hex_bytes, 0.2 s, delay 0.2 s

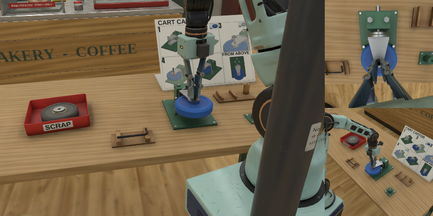R 97 393 846, 1 100 0, 91 -1 42, 11. Base. Camera 509, -1 47 88, 100 1 0

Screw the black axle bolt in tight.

7FE7FB801810816D49FFE800800800
